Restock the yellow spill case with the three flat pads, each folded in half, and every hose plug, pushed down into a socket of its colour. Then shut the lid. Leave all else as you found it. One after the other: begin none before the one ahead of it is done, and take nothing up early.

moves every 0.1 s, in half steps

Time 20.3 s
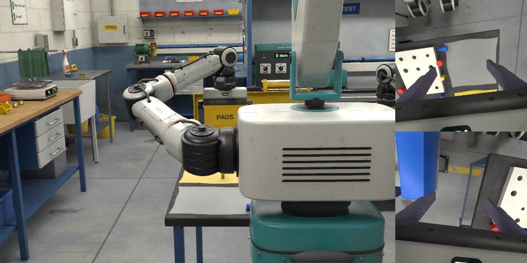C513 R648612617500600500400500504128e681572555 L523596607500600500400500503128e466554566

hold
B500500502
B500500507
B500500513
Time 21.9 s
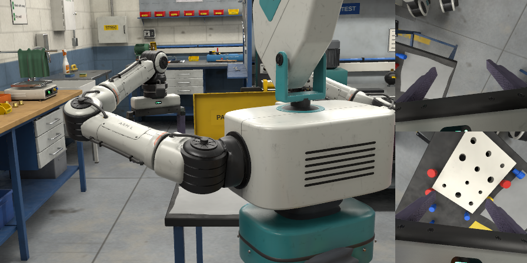C513 R578612640500600500410500456128e639572599 L472596572500600500410500456128e442554512

B500500578
B500500580
B500500581
B500500582
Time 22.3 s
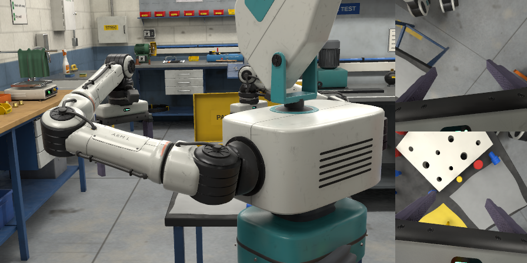C513 R539612638500600500424500435128e609572613 L454596546500600500424500435128e439554481

B500500582
B500500582
B500500581
B500500580
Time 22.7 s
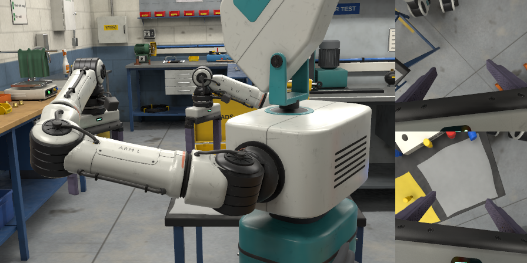C513 R503612626500600500443500418128e576572619 L443596515500600500443500418128e445554449

B500500578
B500500575
B500500572
B500500568
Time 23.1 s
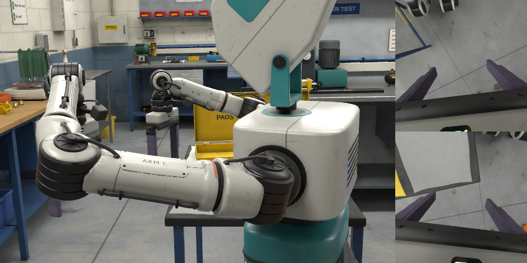C513 R473612607500600500463500407128e545572618 L440596486500600500463500407128e458554421

B500500564
B500500560
B500500555
B500500549
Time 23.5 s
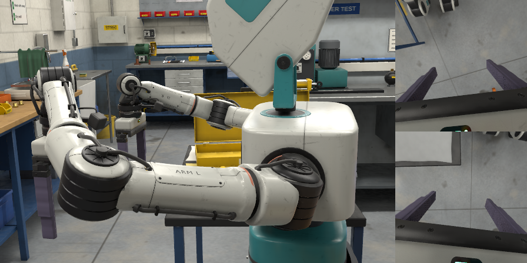C513 R453612588500600500480500402128e521572611 L442596463500600500480500402128e472554402

R502500502 L500500502 B500500544
B500500538
B500500532
B500500525
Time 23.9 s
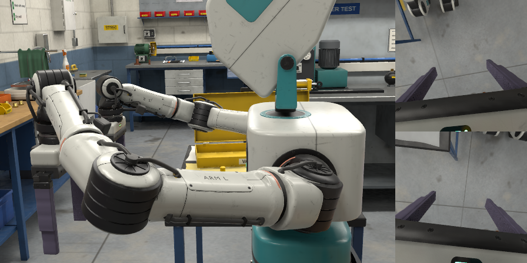C513 R443612576500600500490500400128e507572605 L446596451500600500491500400128e483554391

B500500519
L500500502 B500500512
R502500502 B500500505
L500500502 B504500501
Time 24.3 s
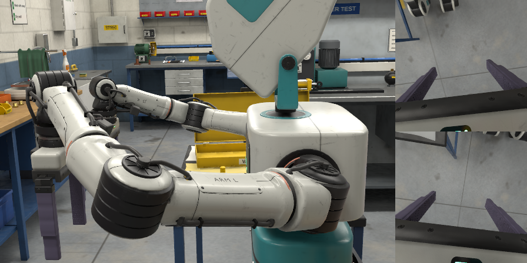C513 R440612572500600500494500400128e502572603 L447596446500600500495500400128e487554388

B513500500
B523500500
B533500500
B543500500
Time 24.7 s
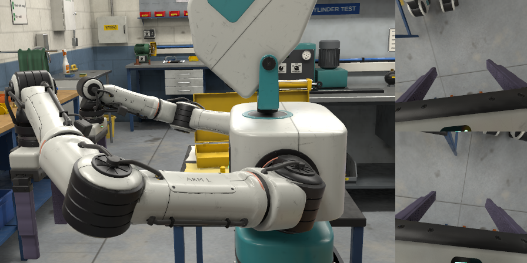C513 R428612572500600500494500400128e493572603 L436596447500600500495500400128e478554389

B550500500
B556500500
B561500501
B564500501
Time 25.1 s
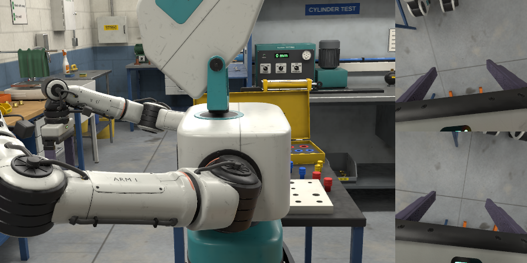C513 R402612574500600500494500400128e468572605 L410596448500600500495500400128e453554390

B566500500
B566500500
B563500500
B559500500
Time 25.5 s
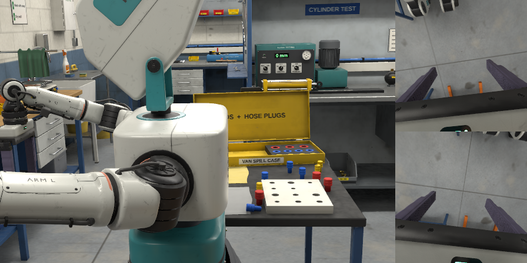C513 R373612575500600500494500400128e439572606 L381596450500600500495500400128e424554391

B555500500
B548500500
B540500500
B531500500
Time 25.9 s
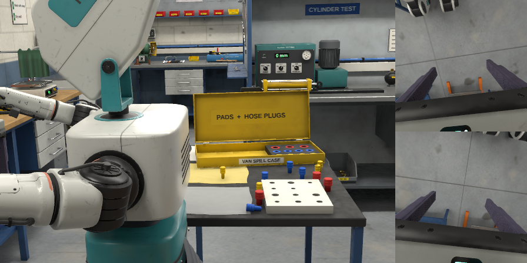C513 R353612576500600500494500400128e417572607 L360596451500600500495500400128e402554393

B522500500
B511500500
B504500499
B504500494
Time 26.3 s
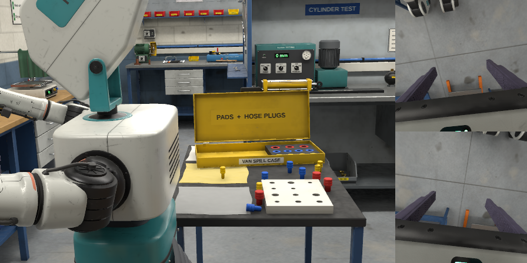C513 R349612577500600500494500400128e411572608 L356596451500600500494500400128e396554393

B509500487
B514500480
B519500474
R500500502 L500500502 B524499468
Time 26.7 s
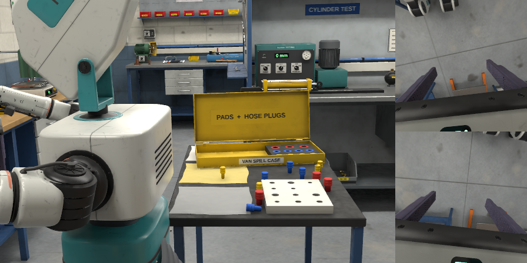C513 R348612584500600500489500401128e412572612 L348596459500600500489500401128e385554398

R500500502 B528499462
B532499456
B536498451
B540498446
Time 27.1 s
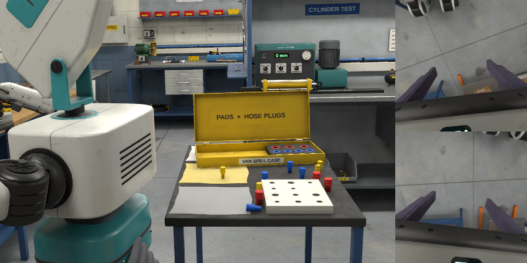C513 R348612605500600500473500404128e415572621 L328596481500600500474500404128e359554413

R500502502 B543498440
L498500502 B546497436
L500500502 B549497432
B551497428
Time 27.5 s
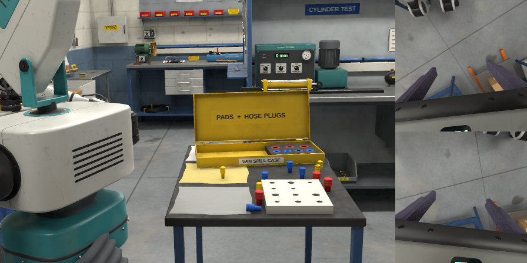C513 R352612628500600500457500410128e421572634 L311596510500600500457500410128e326554441

B553496425
R502500500 B555496423
B557496421
B558496419
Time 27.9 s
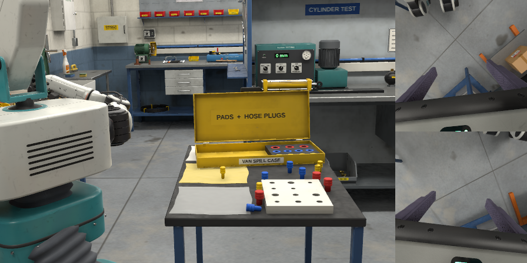C513 R365612662500600500434500425128e432572647 L294596559500600500434500424128e293554482

B559495418
B560495418
B559495418
B559496418
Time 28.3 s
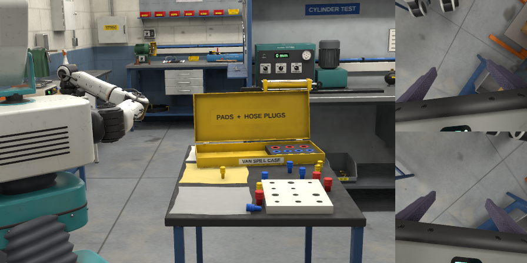C513 R386612690500600500417500444128e447572658 L291596608500600500417500444128e271554534

B558496419
B557496420
B555496423
B553496426
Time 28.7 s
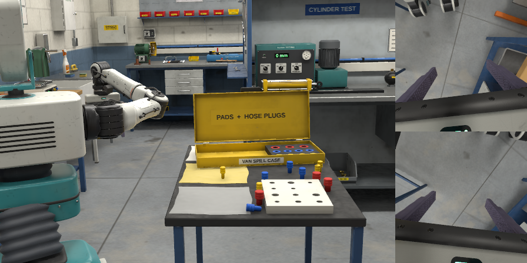C513 R412612710500600500406500466128e463572665 L299596654500600500406500465128e262554588

B551496429
B549497432
B546498436
B542498441
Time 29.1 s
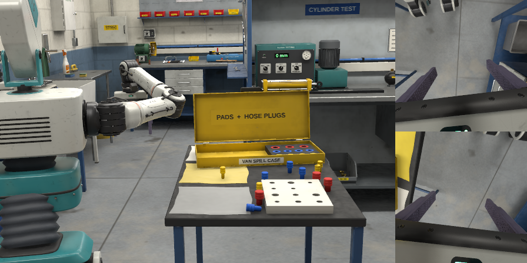C513 R437612722500600500401500486128e478572667 L315596691500600500401500485128e265554635

B539498446
R500500500 B535498451
B531499456
B527499462
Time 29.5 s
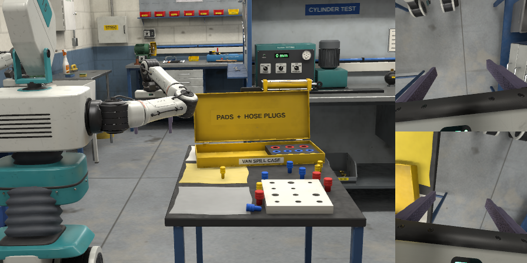C513 R456612727500600500400500500128e489572667 L331596714500600500400500500128e274554668

B523499468
L498500500 B519500475
R498498500 B514500481
B509500487
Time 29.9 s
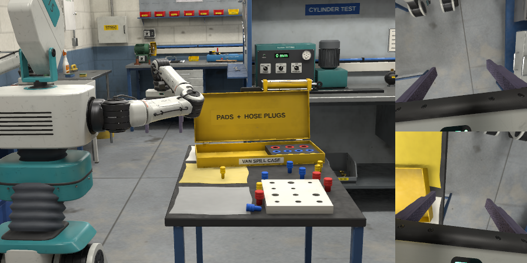C513 R465612729500600500400500508128e495572666 L340596725500600500400500507128e281554685

R498500500 L498498498
R500500500
hold
hold
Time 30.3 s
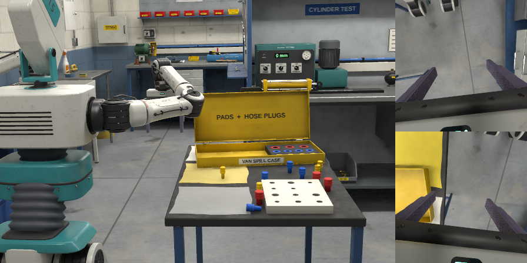C513 R466612729500600500400500508128e495572666 L340596725500600500400500508128e281554686

hold
R500498500 L500498500
R500488500e500488500 L500488500e500488500
R500470500e500470500 L500470500e500470500
R500456500e500458500 L500456500e500458500
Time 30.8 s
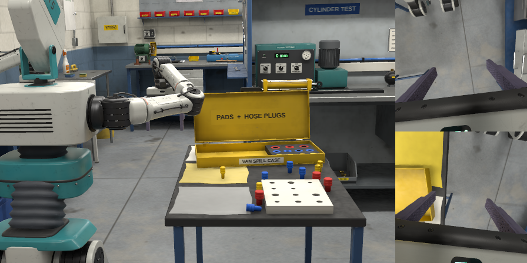C513 R466609729500600500400500508128e495569666 L340592725500600500400500508128e281550686

R500450500e500454502 L500450500e502454500
R500452500e498456502 L500454500e502456500
R500458500e500458500 L500458500e500460500
R500462500e500460500 L500462500e500460500
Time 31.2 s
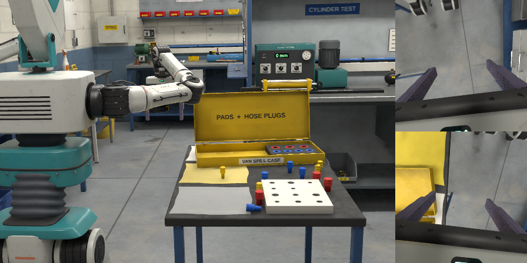C513 R466598729500600500400500508128e495559666 L340582725500600500400500508128e282541686

R500472500e502466498 L500472500e498466500
Le498480500
hold
hold
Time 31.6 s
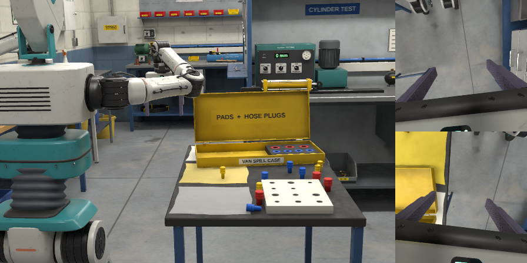C513 R466595729500600500400500508128e495555666 L340578725500600500400500508128e281536686

hold
hold
R500498500500516500460e504490498 L504500498500502500460
R500500500500532500460e507476493 L506504497500506500460e500492498
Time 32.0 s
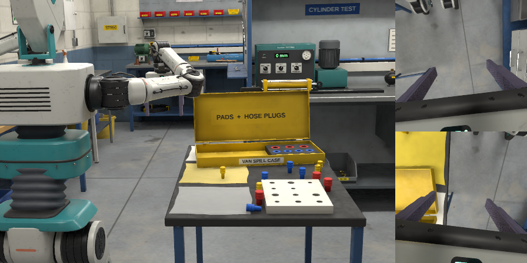C513 R466595729500600500401500513128e496554666 L340578725500600500400500508128e281536686

R500500500500538500460e507470491 L508506497500506500460e500490498
R500498500500538500460e507470493 L508504497500506500460e500488496
R500498500500536500460e505470492 L508504497500508500460e502490498
R500500498500536500472 L508506497500508500472e502492498
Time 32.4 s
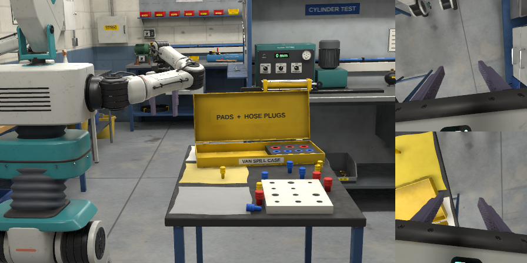C513 R466595729500600500409500541084e497547664 L342580724500600500401500514078e282534686

R498500500500538500500e502490496 L510506497500508500500e502490498
R496502500500538500500 L510506495500508500500e502492498
R496500500500536500500 L510506495500508500500e502496500
R496500498500536500500 L510506495500508500500
